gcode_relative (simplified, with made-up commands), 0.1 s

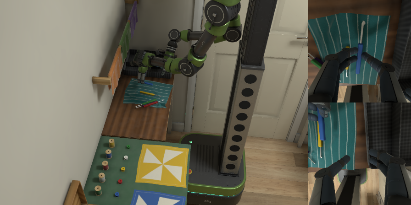R 370 -172 88, 28 0 -96, 0 -100 0, 45, tips 0 -32 145, 12 31 147, -12 31 147. L 489 -79 67, 9 0 -100, -17 -98 -1, 7, tips 0 13 146, 12 -12 146, -12 -12 146. Base. Camera 181 1669 1506, 10 -73 -68, -99 -13 0

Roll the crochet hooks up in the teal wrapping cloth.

T1 G91 G1 X7.4 Y-10.4 Z3.7 A0.0 B0.0 C0.0 S45.3
T2 G91 G1 X-2.3 Y7.6 Z-3.5 A0.1 B0.7 C-0.1 S0.0
